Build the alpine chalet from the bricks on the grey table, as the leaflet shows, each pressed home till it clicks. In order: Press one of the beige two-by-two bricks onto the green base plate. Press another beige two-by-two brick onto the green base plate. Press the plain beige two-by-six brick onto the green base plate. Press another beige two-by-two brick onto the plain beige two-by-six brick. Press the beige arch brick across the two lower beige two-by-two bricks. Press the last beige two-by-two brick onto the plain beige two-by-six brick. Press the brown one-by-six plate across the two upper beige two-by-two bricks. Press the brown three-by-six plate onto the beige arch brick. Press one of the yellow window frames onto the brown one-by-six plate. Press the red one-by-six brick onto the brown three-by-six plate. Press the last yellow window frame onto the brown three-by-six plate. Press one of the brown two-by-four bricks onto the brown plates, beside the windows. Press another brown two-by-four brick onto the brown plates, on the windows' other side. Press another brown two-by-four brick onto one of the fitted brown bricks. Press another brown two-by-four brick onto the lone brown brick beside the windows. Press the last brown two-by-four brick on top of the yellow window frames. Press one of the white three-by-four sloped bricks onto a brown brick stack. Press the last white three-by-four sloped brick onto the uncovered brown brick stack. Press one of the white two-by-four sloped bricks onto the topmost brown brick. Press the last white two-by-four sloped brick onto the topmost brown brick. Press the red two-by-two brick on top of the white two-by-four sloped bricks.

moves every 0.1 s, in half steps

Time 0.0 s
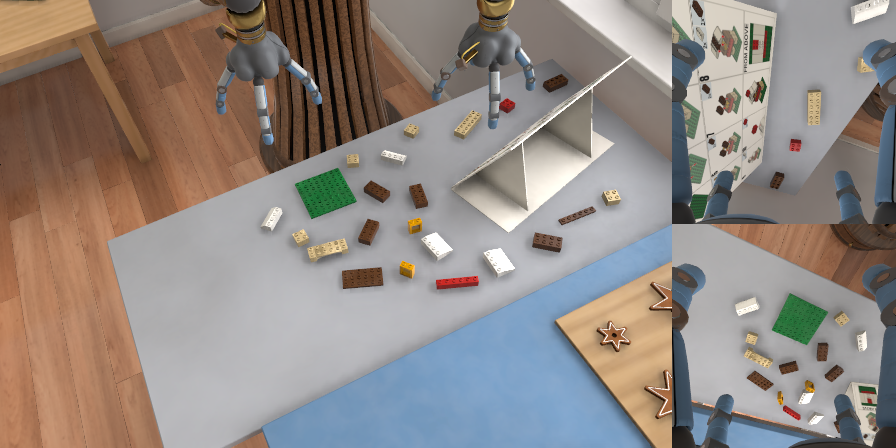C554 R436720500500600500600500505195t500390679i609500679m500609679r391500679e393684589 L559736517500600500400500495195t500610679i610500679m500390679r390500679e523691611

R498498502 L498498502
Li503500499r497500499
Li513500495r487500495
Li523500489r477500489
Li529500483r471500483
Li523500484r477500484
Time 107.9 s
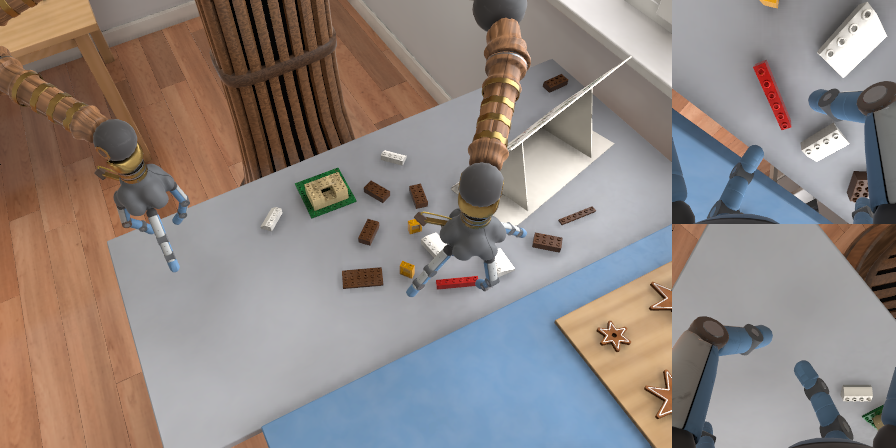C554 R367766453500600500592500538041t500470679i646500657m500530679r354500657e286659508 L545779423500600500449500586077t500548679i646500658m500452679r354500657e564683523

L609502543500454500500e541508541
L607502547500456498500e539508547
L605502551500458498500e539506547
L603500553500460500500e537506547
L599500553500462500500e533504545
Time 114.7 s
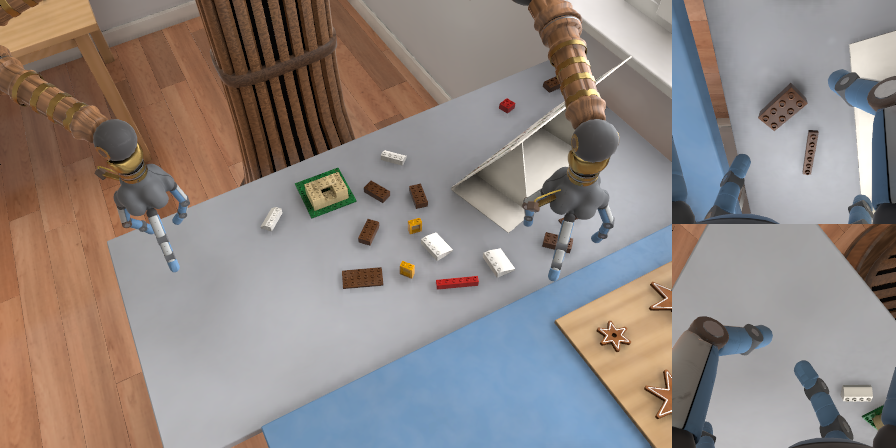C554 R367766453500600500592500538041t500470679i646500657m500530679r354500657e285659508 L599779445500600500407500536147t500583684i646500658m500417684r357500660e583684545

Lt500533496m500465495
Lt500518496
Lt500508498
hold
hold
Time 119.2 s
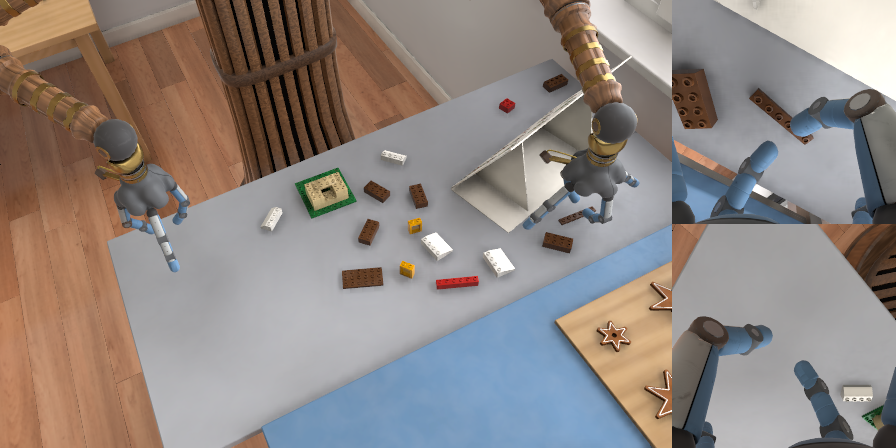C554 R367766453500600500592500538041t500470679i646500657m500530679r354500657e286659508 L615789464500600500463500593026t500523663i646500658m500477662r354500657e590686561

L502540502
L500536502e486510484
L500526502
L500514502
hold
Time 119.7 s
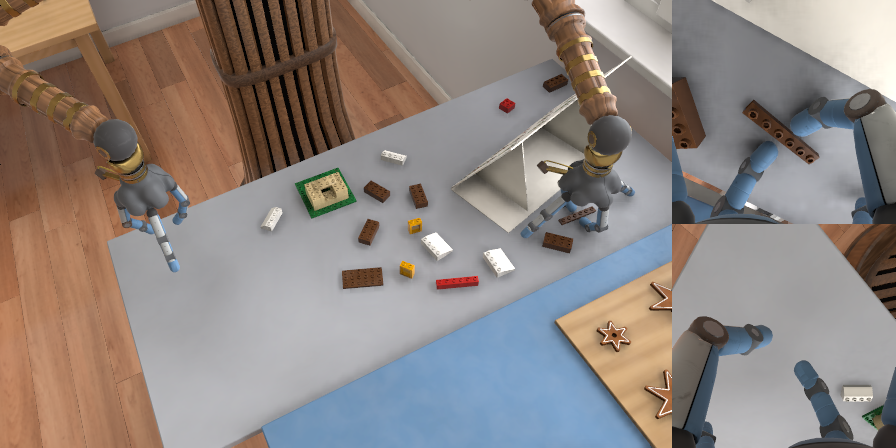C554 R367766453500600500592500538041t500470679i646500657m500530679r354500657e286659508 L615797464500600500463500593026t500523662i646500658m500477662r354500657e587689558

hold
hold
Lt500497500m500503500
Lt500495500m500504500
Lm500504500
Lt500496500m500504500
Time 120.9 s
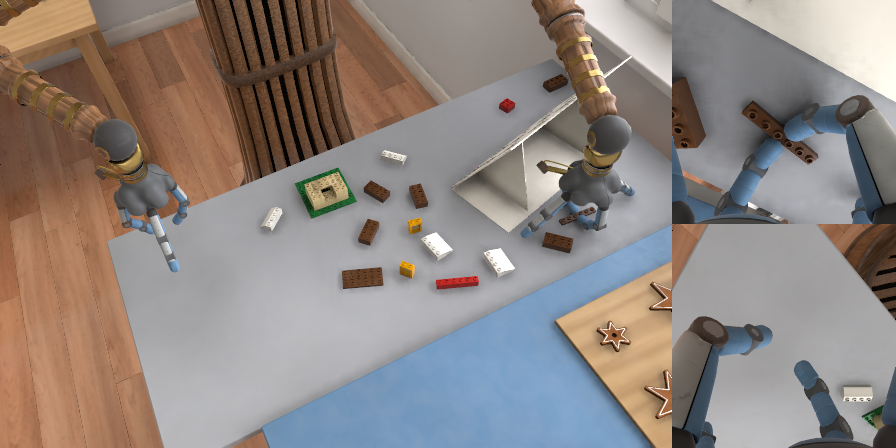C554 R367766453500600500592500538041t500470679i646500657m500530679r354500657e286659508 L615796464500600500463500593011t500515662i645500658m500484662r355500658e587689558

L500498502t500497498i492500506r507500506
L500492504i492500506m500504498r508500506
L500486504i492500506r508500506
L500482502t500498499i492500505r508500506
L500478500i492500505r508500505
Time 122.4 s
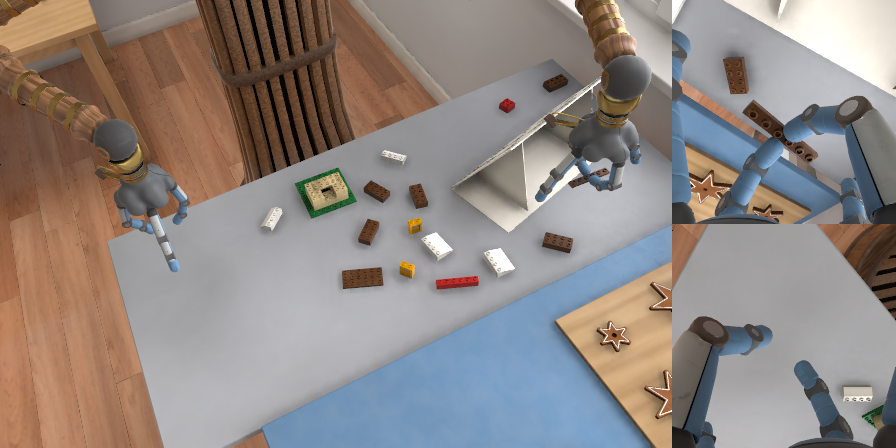C554 R367766453500600500592500538041t500470679i646500657m500530679r354500657e286659508 L611756461501600500463501593009t500514662i621500674m500485662r378500674e597672564

L429482454e481498449
L410494441e474502439
L402500439e468504433
L400506441e464506433
L400510443e460510433
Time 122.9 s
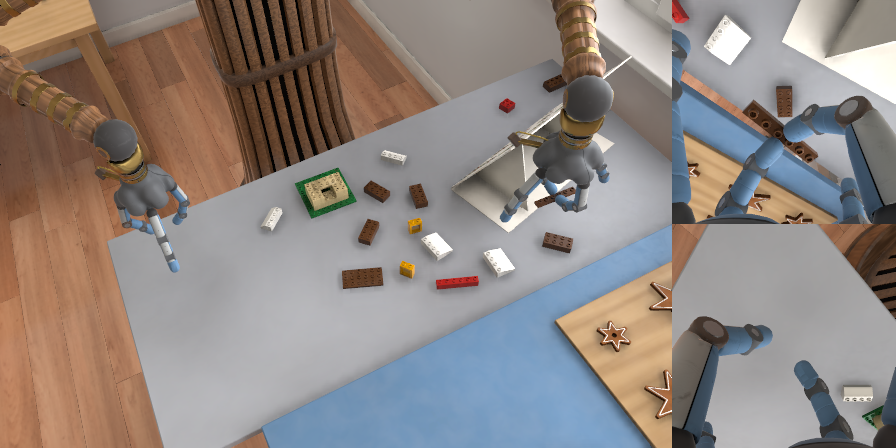C554 R367766453500600500592500538041t500470679i646500657m500530679r354500657e286659508 L587754446501600500463500593009t500514662i621500674m500485662r378500675e591672550

L397516447e458512437
L395518453498500502500e458512441
L393518457
L391518465
L389518473e453516453
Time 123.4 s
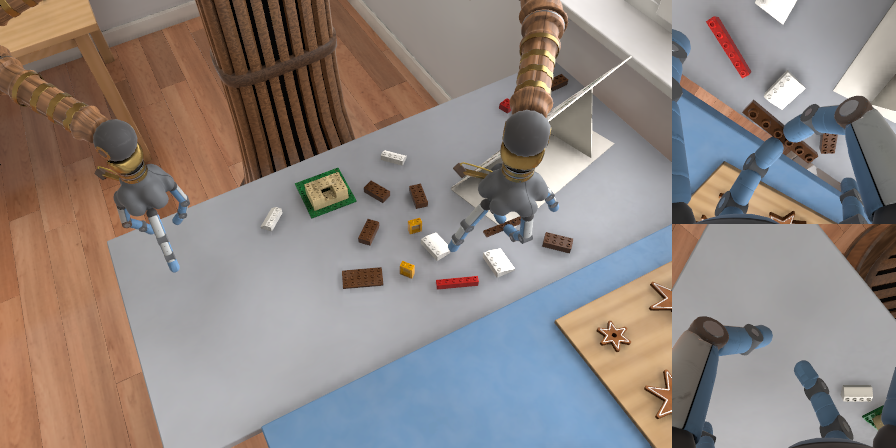C554 R367766453500600500592500538041t500470679i646500657m500530679r354500657e286659508 L558760432500600500463500593009t500514662i621500674m500485662r378500675e579676534

L388518483e457514459
L386518495e459518465
L386518509e463522471
L387518521e469524481
L391518533e472528489
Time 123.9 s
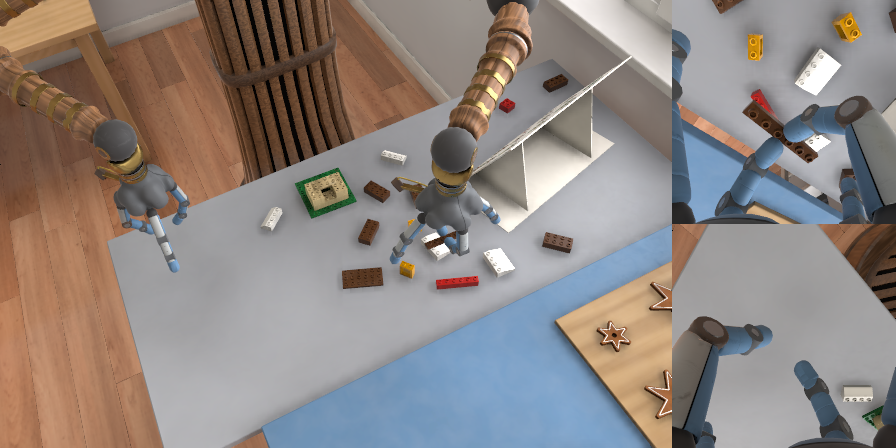C554 R367766453500600500592500538041t500470679i646500657m500530679r354500657e286659508 L527765432500600500463500593009t500514662i621500674m500485662r378500675e570681526

L393518545e474528493
L398518555e480528499
L402520565e482532503
L408518571e484534508
L412518576e484532510
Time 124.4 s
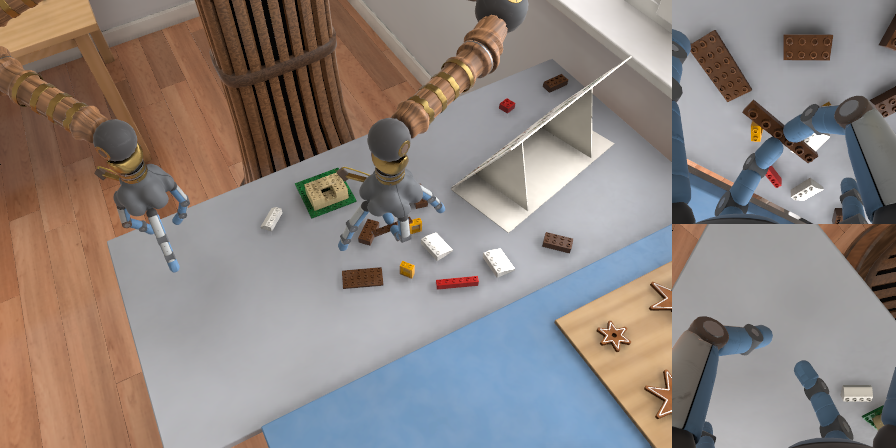C554 R367766453500600500592500538041t500470679i646500657m500530679r354500657e286659508 L499770447500600499463501593009t500514662i621500674m500485662r378500675e565689527

L416518580e482532509
L420518584502498500500e482534509
L421518588e482536511
L423520588e480536511
L430518584e478532509
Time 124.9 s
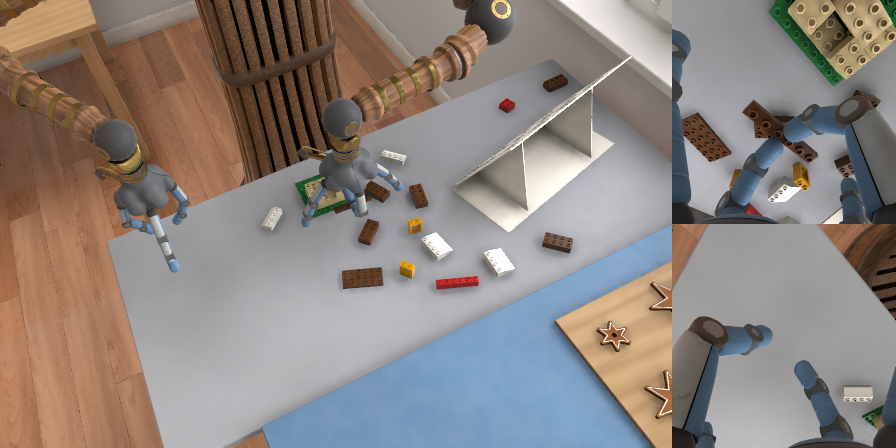C554 R367766453500600500592500538041t500470679i646500657m500530679r354500657e286659508 L477776469500600500462501592009t500514662i621500674m500485662r378500675e561698531

L436518580e478530509
L446518566e478526507
L461518549e482522505
L477516529
L489512518
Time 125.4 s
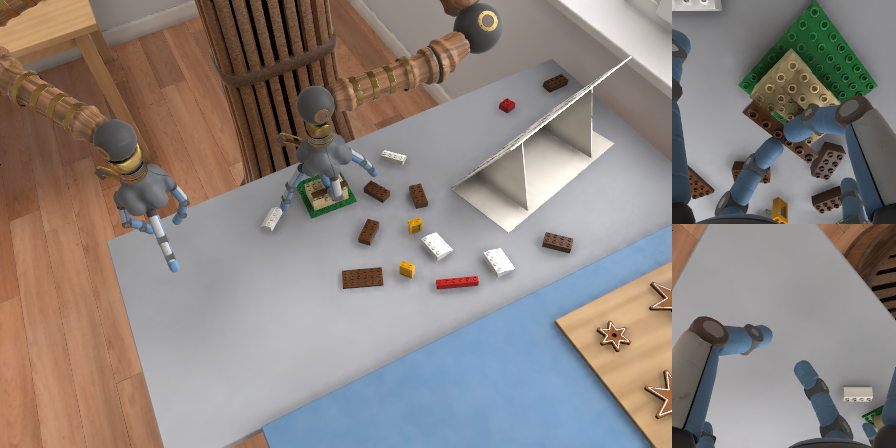C554 R367766453500600500592500538041t500470679i646500657m500530679r354500657e286659508 L464781484500600500462500593009t500514662i621500674m500485662r378500675e556705533

L498506508
hold
hold
L500506502498500500500
L500514502t500495497i502500499m500509494r498500498
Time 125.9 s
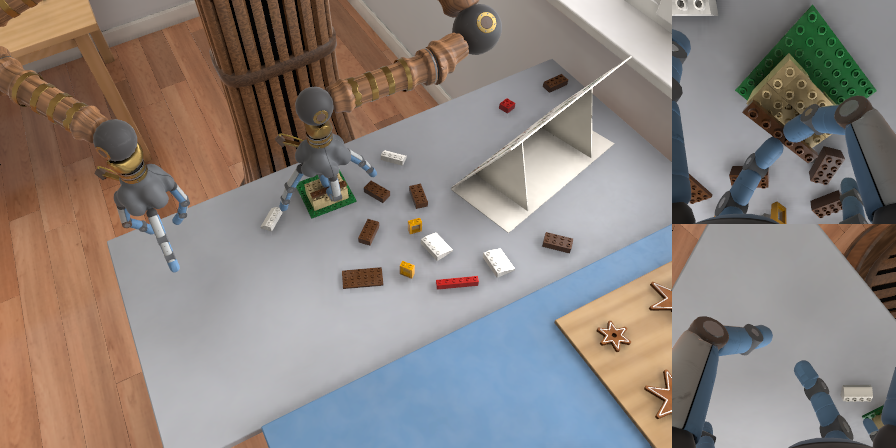C554 R367766453500600500592500538041t500470679i646500657m500530679r354500657e286659508 L463782485500600500462500593009t500514662i621500674m500485662r378500675e555706534

L502512502498500500500t500490493m500515488
L502508502t500488491i499500500m500519485r501500500
L500508502498500500500t500488490i496500502r504500502
L500512502t500487490i495500502r506500503
L500516502i496500502
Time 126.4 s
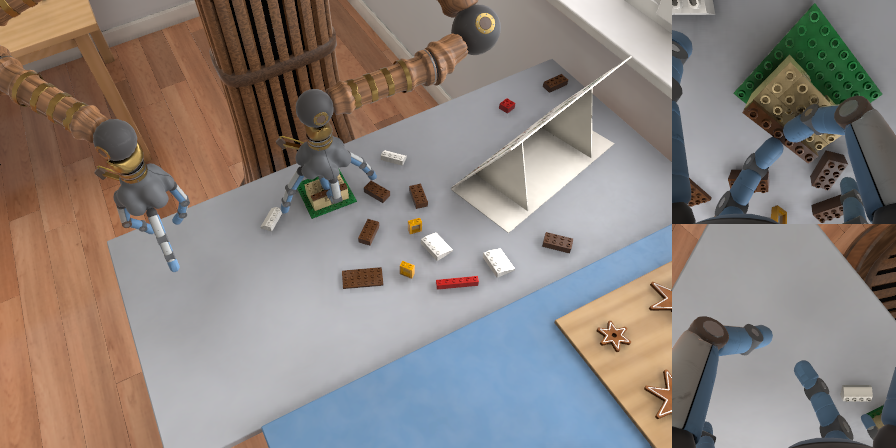C554 R367766453500600500592500538041t500470679i646500657m500530679r354500657e286659508 L463785485501600498462502593009t500513662i619500675m500485662r380500675e555707534

L500514502r504500502
L502514502
hold
L502510502
L502506502
L502504502
L502500502i499500501
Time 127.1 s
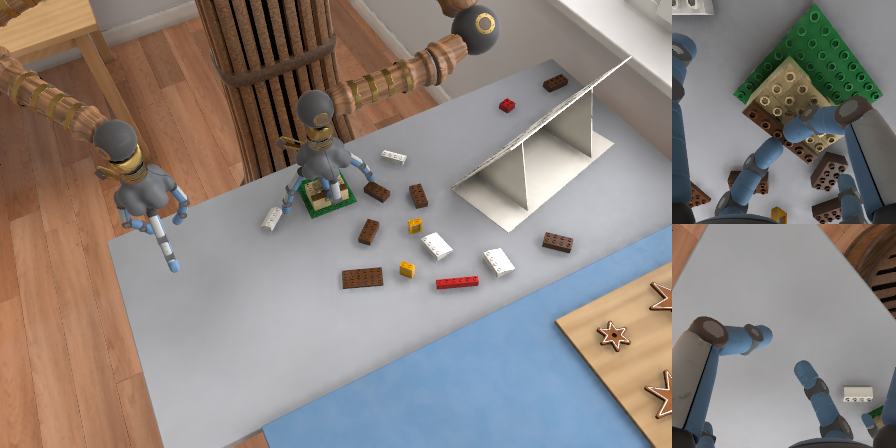C554 R367766453500600500592500538041t500470679i646500657m500530679r354500657e286659508 L463785485501600498462502593009t500513662i617500676m500484662r384500677e555707535

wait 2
Lt500491493m500515489
Lt500497498m500506497
Lt500501500i501500500m500499500
Lt500502500
L500502502t500502500m500497500
Lt500503500m500496500
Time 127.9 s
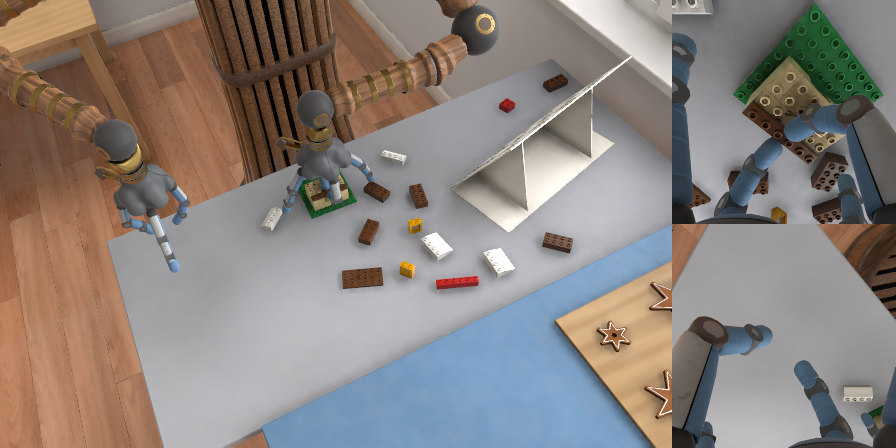C554 R367766453500600500592500538041t500470679i646500657m500530679r354500657e286659508 L463785485501600498462502593012t500515662i617500677m500483662r384500677e555707535

Lt500507500i505500497m500493500r495500497
Li514500492m500495500r483500491
Lt500505501i516500491m500497501r483500491
Li516500489r484500490
L502496502t500503501i512500491r486500489
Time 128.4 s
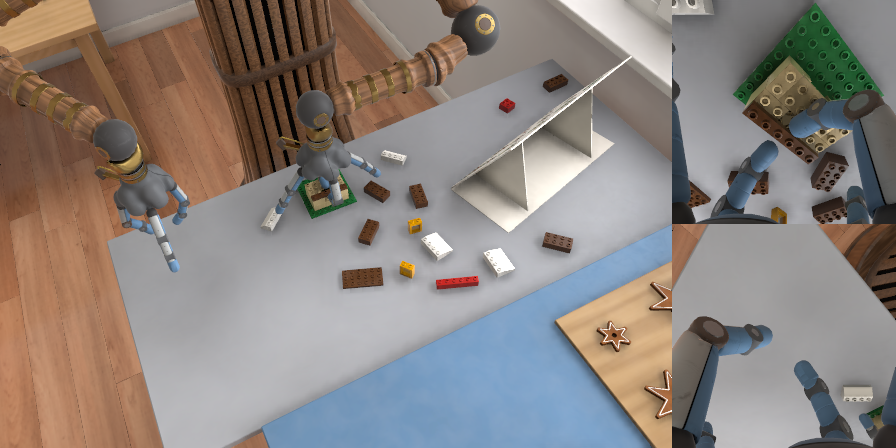C554 R367766453500600500592500538041t500470679i646500657m500530679r354500657e286659508 L463785485501600499462502593024t500521662i635500667m500477663r365500666e555707535

L502484502t500503502i510500492r488500491e500490488
L500470502t500501501i509500493r492500493
L500466502i506500495r496500497
L502470502
L502482502r499500499
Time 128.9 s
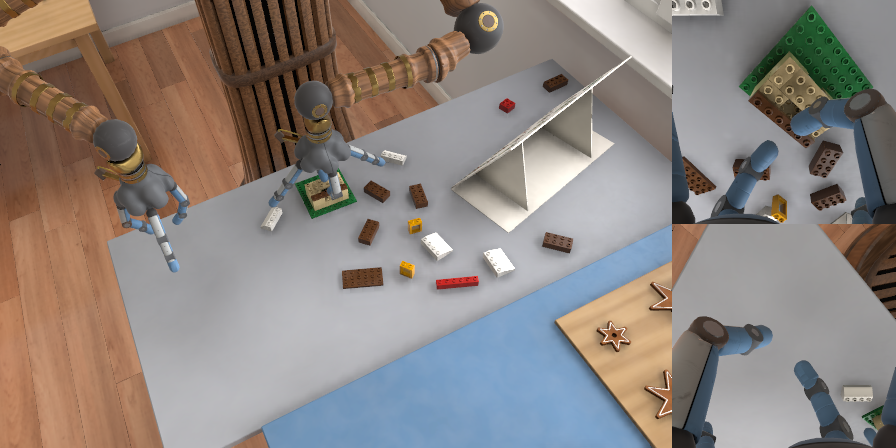C554 R367766453500600500592500538041t500470679i646500657m500530679r354500657e286659508 L463778485501600498462502592026t500523663i644500659m500477663r354500657e556705533

Li502500498
hold
Lr496500497
L502500500t500502500m500497500
L504498490500502500500t500508500m500492500r497500497
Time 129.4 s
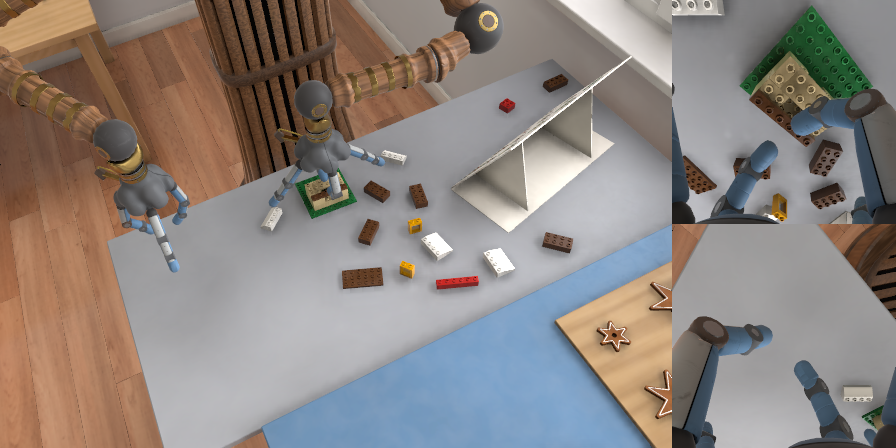C554 R367766453500600500592500538041t500470679i646500657m500530679r354500657e286659508 L463778484501600499462502593029t500524663i644500660m500476663r354500658e556705533

L511498474t500512502m500487504
L521498449500504500500t500511504m500488505e497480478
L530500425500506500500e495472470
L537506405500508500500e489470466
L539514395500510502500t500501501e483472464
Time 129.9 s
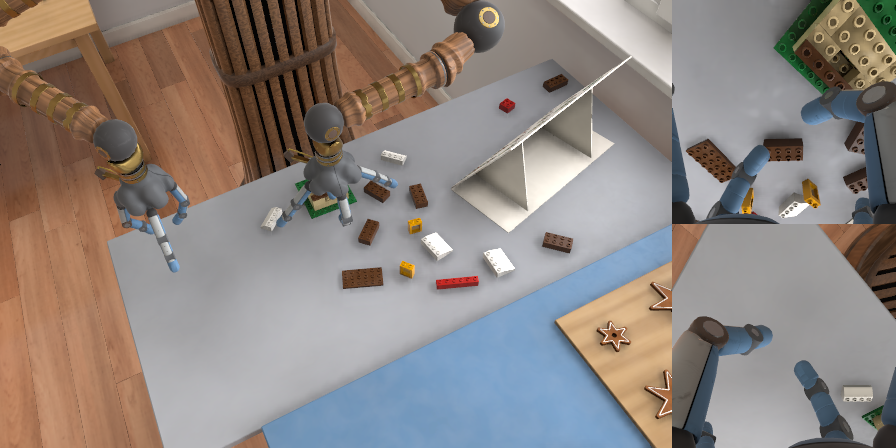C554 R367766453500600500592500538041t500470679i646500657m500530679r354500657e286659508 L471779465501600500468501595054t500537667i644500660m500463668r354500657e555699527

L541518391500510502500e477474461
L543518391498508500500e471476459
L541516395498508500500e465476459
L539516401498508500500e461478459
L532514417498508502500e461482465
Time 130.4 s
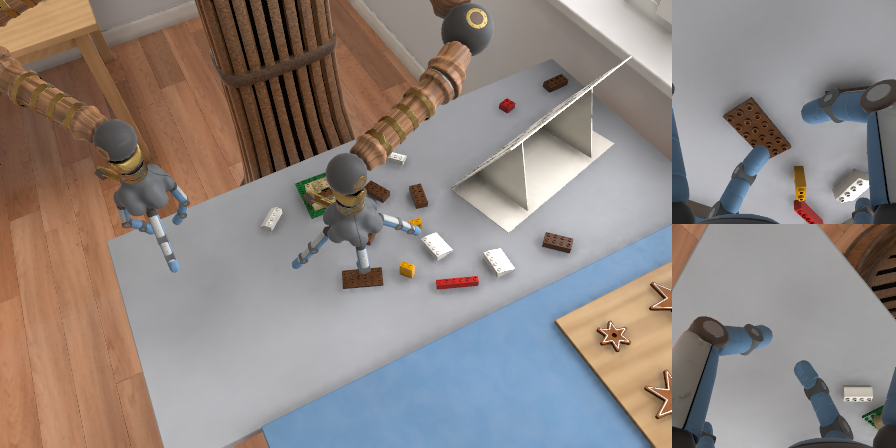C554 R367766453500600500592500538041t500470679i646500657m500530679r354500657e286659508 L481784436500600501476499597055t500537668i644500660m500463668r354500657e547692516

L526512435e465488473
L519510457496504500500
L511508476
L504504492
hold
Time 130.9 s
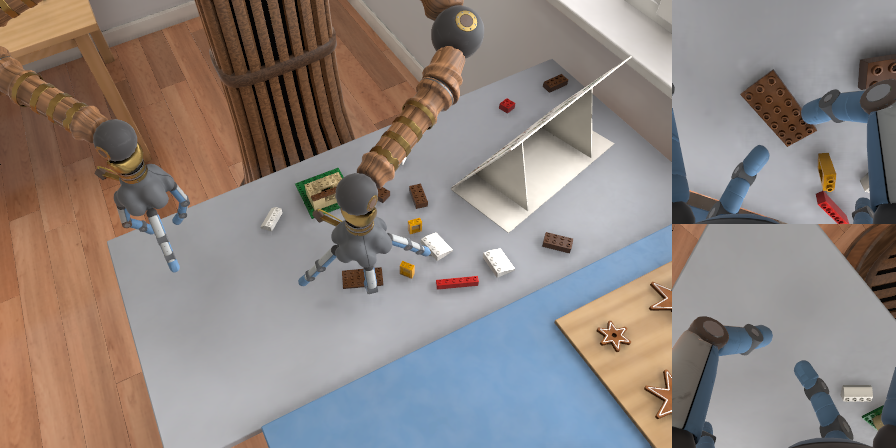C554 R367766453500600500592500538041t500470679i646500657m500530679r354500657e286659508 L484787427500600500478500598055t500537668i644500660m500463668r354500657e541690511

hold
hold
hold
L502510502
L502522502
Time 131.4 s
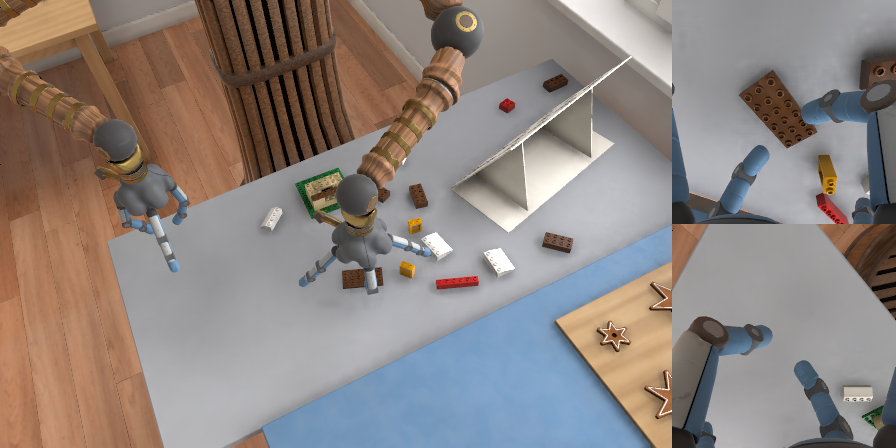C554 R367766453500600500592500538041t500470679i646500657m500530679r354500657e286659508 L484789427500600500478500598055t500537668i644500660m500463668r354500657e541691512

L500532504
L500534502
L502530502
L502522502
L500512502t500501501
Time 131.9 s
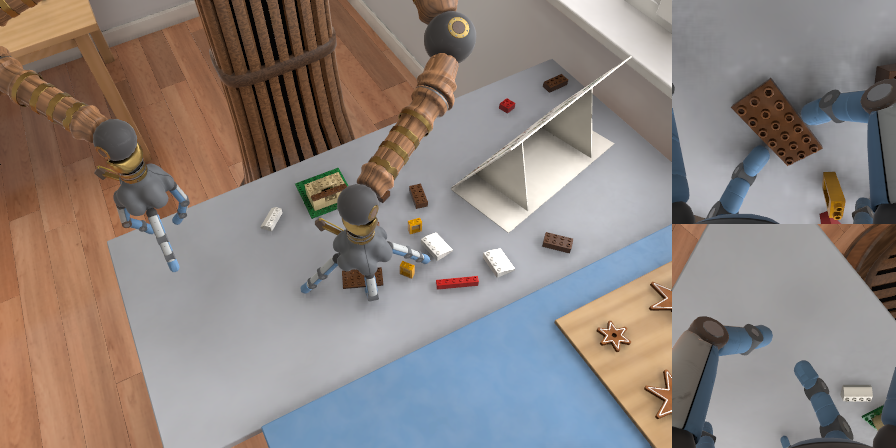C554 R367766453500600500592500538041t500470679i646500657m500530679r354500657e286659508 L484795427500600500478500598054t500537666i644500660m500463667r354500657e537694512

Lm500499501
hold
Lm500499502
Lt500499500i502500498m500503497
L502510504t500495497m500505496
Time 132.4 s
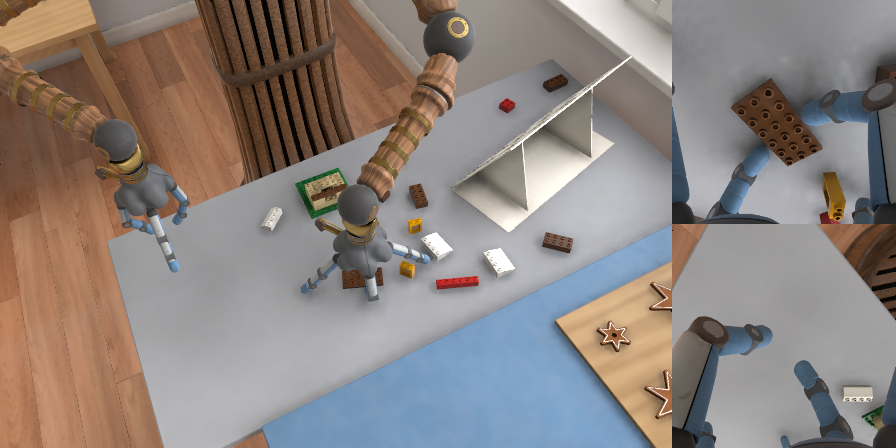C554 R367766453500600500592500538041t500470679i646500657m500530679r354500657e286659508 L484796427500600500478499598052t500536665i644500660m500464666r354500657e537694512

hold
Lm500504498
L500502502t500499500m500506500
Lt500503503m500502499r501500501
Lt500500502i499500500m500504498r506500505
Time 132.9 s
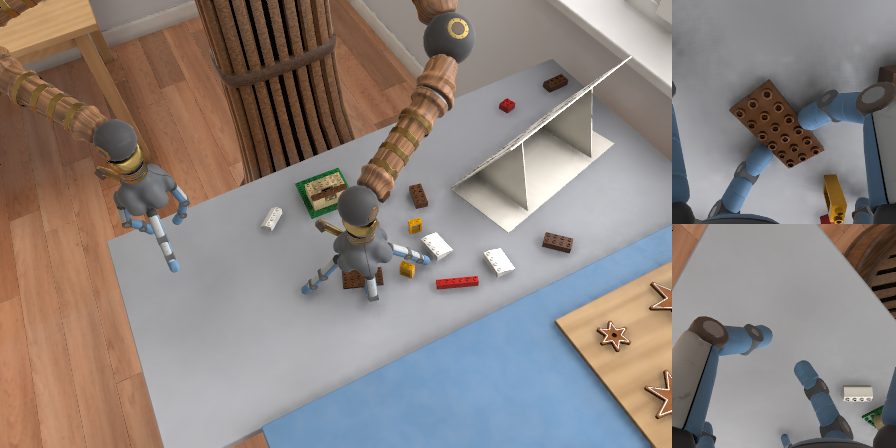C554 R367766453500600500592500538041t500470679i646500657m500530679r354500657e286659508 L484796427500600500478500598044t500533663i643500660m500469663r354500658e537695512

Li495500504m500503497r507500506
Lt500498499i494500505m500505498r508500506
L500496502t500497497i496500503m500506498r508500506
L500490502i496500503r508500506e500490492
L500482502t500496497i496500503r508500505
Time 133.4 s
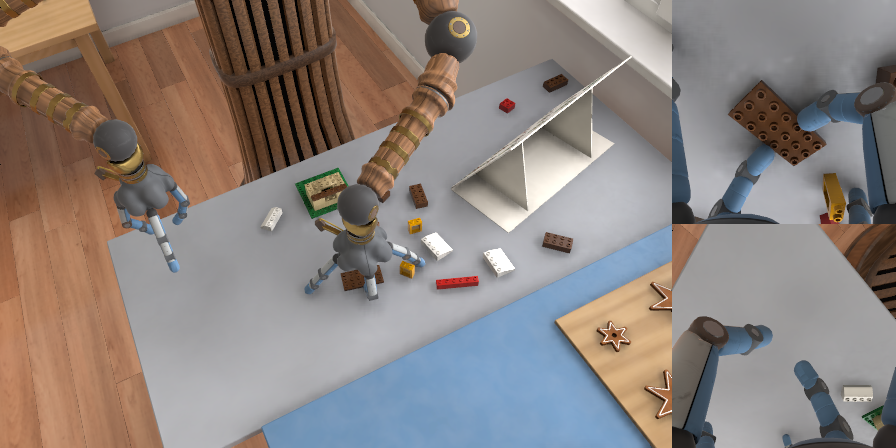C554 R367766453500600500592500538041t500470679i646500657m500530679r354500657e286659508 L484795427500600500478500598041t500532662i635500667m500471662r366500667e538694512

L502478502i496500503r508500505
L500474504r508500505
L500470506i499500501r507500504
L497462518500498500500r507500504
L491458536
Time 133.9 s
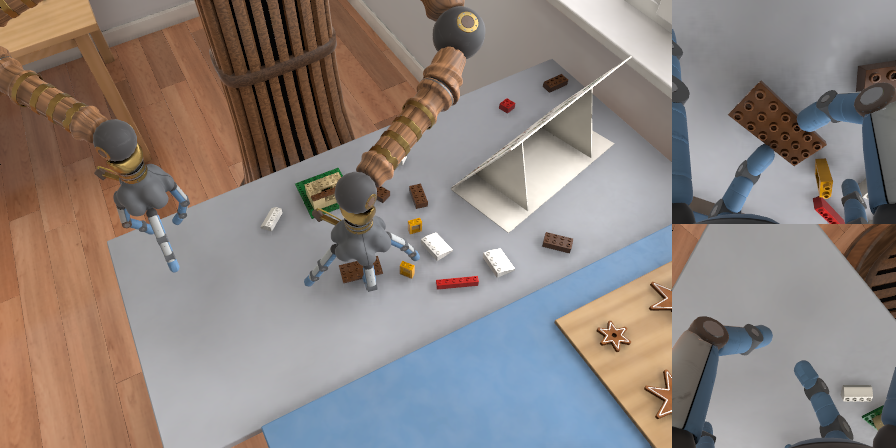C554 R367766453500600500592500538041t500470679i646500657m500530679r354500657e286659508 L484787429500600499477501597041t500531662i631500670m499471663r377500674e542692513

L480466563500496500500e533502519
L469476589502494500500e535512529
L465482605502492500500e533520535
L463484609502492500500e529524537
L463484613502494500500e525524537
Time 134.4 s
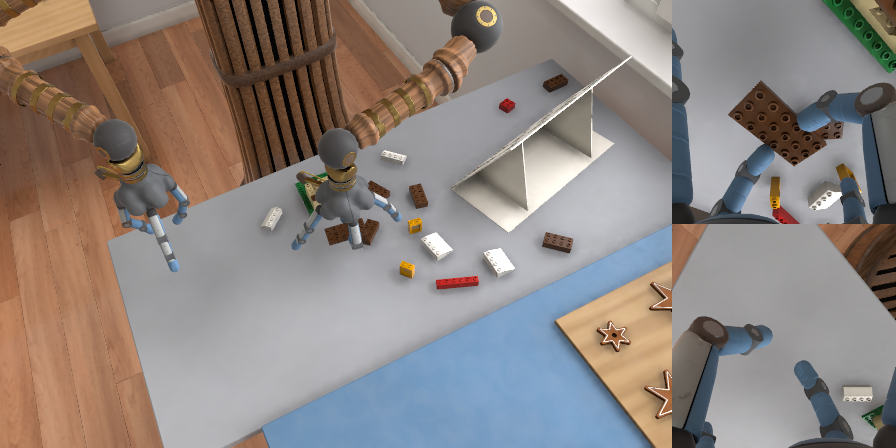C554 R367766453500600500592500538041t500470679i646500657m500530679r354500657e286659508 L475781454500600499471501596041t500531662i631500670m499471663r379500674e552695522

L463486613502494500500e519526535
L463488613502492500500e513528534
L463490613504492500500e507528532
L463494609504492500500e503528530
L465500601502494500500e497528526
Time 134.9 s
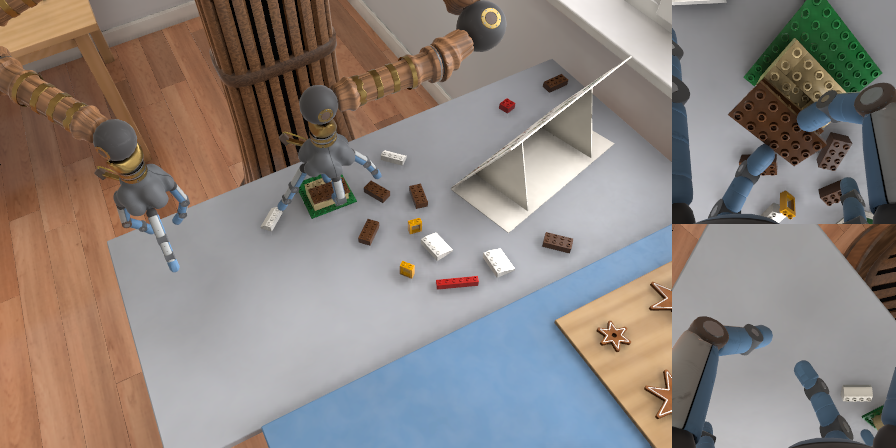C554 R367766453500600500592500538041t500470679i646500657m500530679r354500657e286659508 L465778484500600499465501594041t500531662i631500670m499471663r379500674e557703532

L472506583502494500500e495526522
L478508567
L487512544502498500500
L493514524
hold
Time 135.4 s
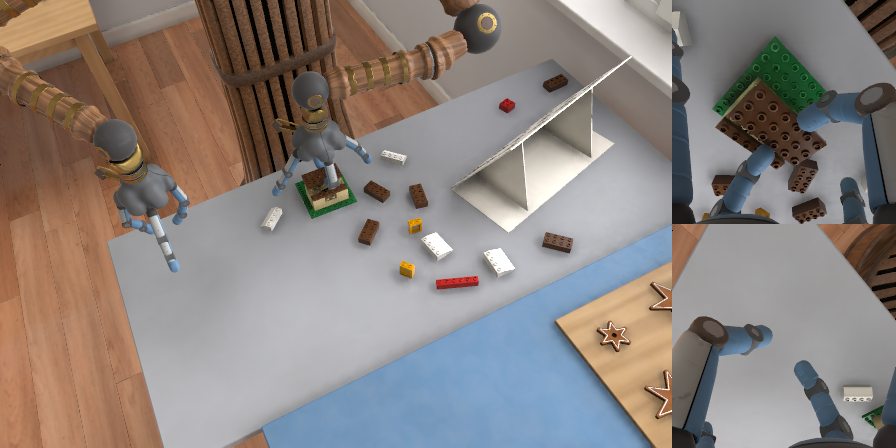C554 R367766453500600500592500538041t500470679i646500657m500530679r354500657e286659508 L460781496500600500462500593041t500531662i631500670m499471663r379500674e557708537

L500502504
hold
hold
L502506502498498502500
L502514502496498502500
L502514502496498502500t500497499m502505498
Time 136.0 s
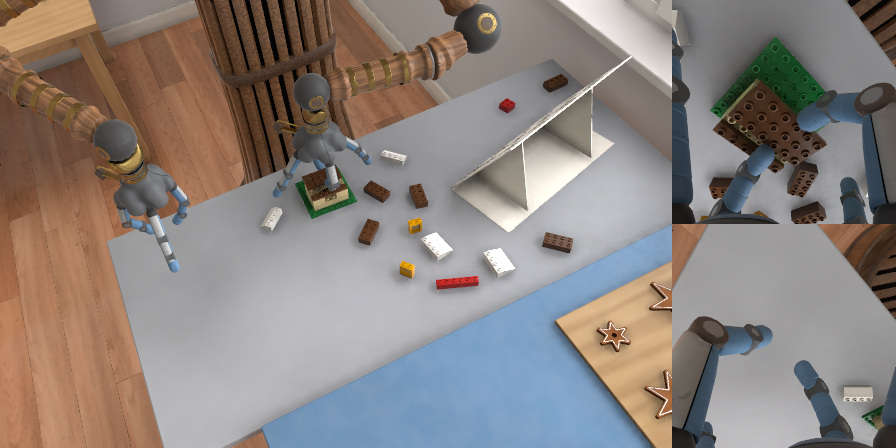C554 R367766453500600500592500538041t500470679i646500657m500530679r354500657e286659508 L461783496499600499461501592041t500531662i631500670m499471663r379500674e557709539

L502510502
L502508502
L500510502
hold
hold
L500504504
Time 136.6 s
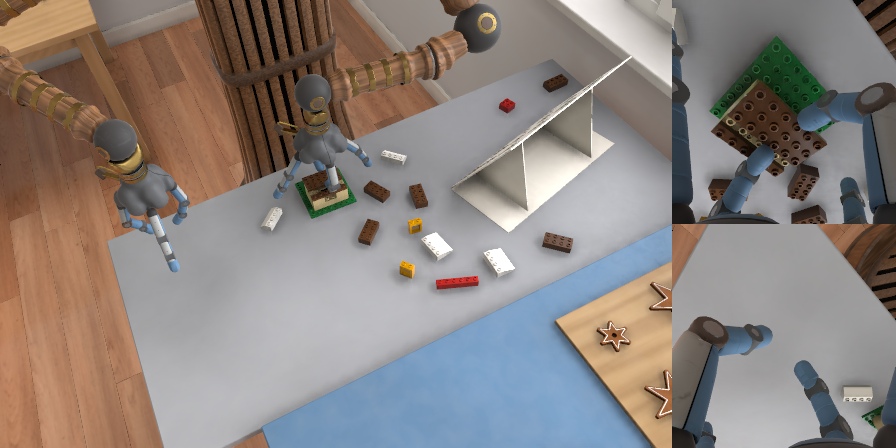C554 R367766453500600500592500538041t500470679i646500657m500530679r354500657e286659508 L461784496499600497461502592041t500532662i631500670m500471662r379500674e557710540

L500500504
hold
hold
Lt500498499m501503499
Lt500499500i501500500m500501500
Lt500501500m500499500
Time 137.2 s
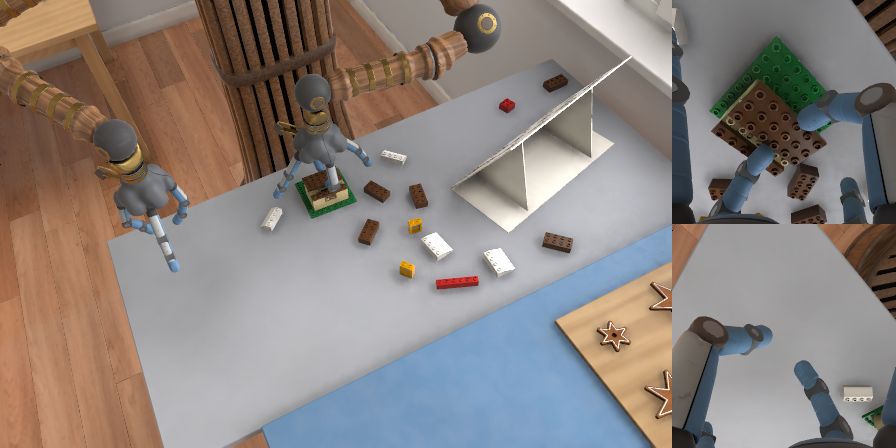C554 R367766453500600500592500538041t500470679i646500657m500530679r354500657e286659508 L461784496499600497461502592041t500532663i631500670m500471662r379500674e557710540

Lt500502500
Lt500503501i500500501m500498500
Li500500501m500497500
Li499500501m500496501
Lt500501501m500495502
hold
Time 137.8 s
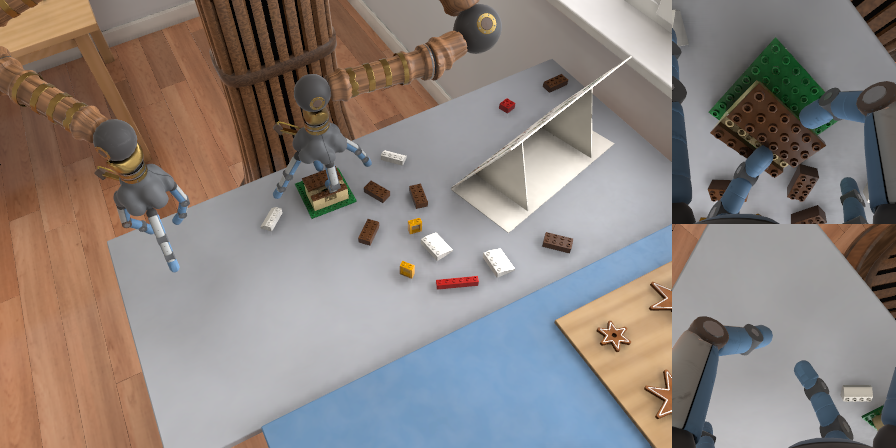C554 R367766453500600500592500538041t500470679i646500657m500530679r354500657e286659508 L460784496499600498461502592046t500535664i631500670m500469662r379500674e557710540

Lm500496502
L502498500m500496502
L502490502
L502480502500504500500
L500478502500512500500i505500496m500499502r492500495e505480482
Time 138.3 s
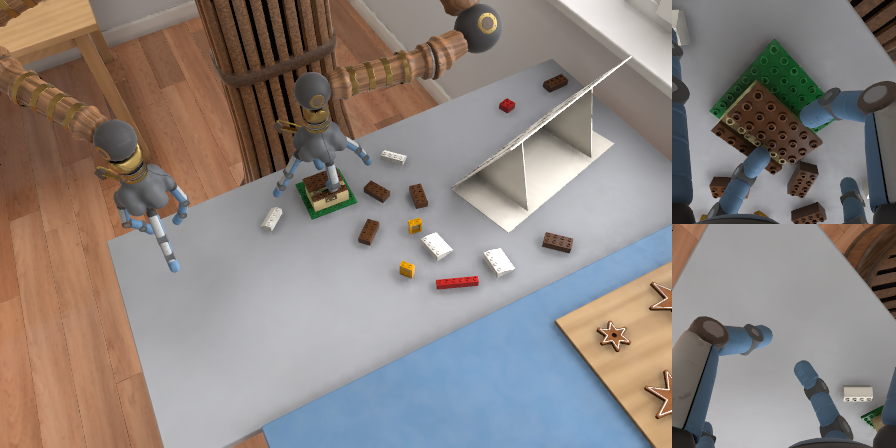C554 R367766453500600500592500538041t500470679i646500657m500530679r354500657e286659508 L461782496499600497462502593051t500535664i631500670m500464664r379500674e557709539

L500484500500524500500i508500494m500500501r485500491
L500490500500542498500i510500492r484500490
L498494500500558498500t500500501i508500493m500501500r486500491
L498496498500574498500r489500492e505444450
L498496498502586498500i505500496r493500494
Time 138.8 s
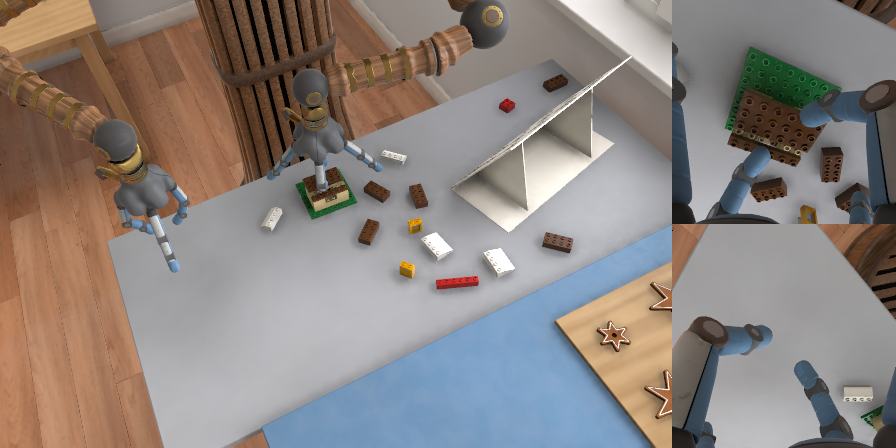C554 R367766453500600500592500538041t500470679i646500657m500530679r354500657e286659508 L460779496499600498507502600051t500535665i635500666m500465665r358500661e559699530

L498496496502592498500r496500497
L498496496502590500500r497500497e495434450
L500496498502580500500i505500496r497500497
L500496498500568500500i505500496
L500498500500554500500i505500496
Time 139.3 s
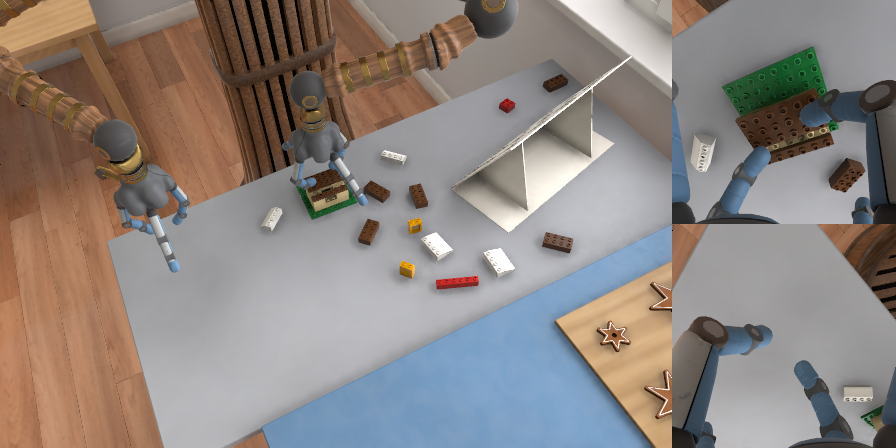C554 R367766453500600500592500538041t500470679i646500657m500530679r354500657e286659508 L460779494500600499576501565051t500535665i641500662m500465665r354500658e558683518

L500500500502540500500i505500495
L500508500502526500500e490484484
L500518502500514500500
L502522502
L500520502
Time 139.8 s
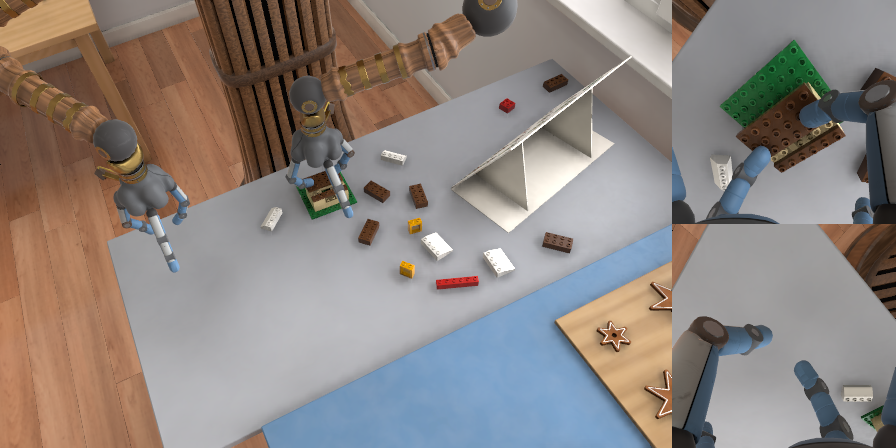C554 R367766453500600500592500538041t500470679i646500657m500530679r354500657e286659508 L459782494500600500589500546049t500535664i646500657m500465664r354500657e557680515

L502522502
L502528502
L502532500m500498503
L502534502t500501503m500498504
L500534502
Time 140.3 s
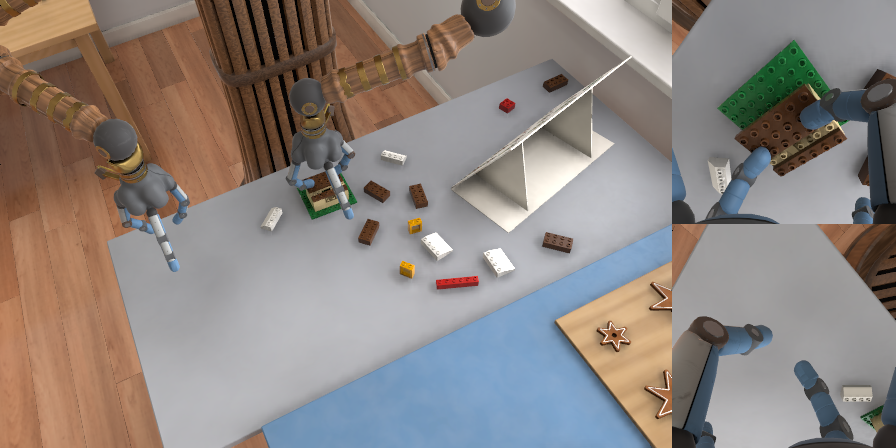C554 R367766453500600500592500538041t500470679i646500657m500530679r354500657e286659508 L459783494500600500589500546050t500535661i646500657m500466662r354500657e556681515

L502530502t500500505m500498505
L502522502t500500506m500497506
L502510502m500497507
L500500502
L500490502t500501504m500496505e500490496
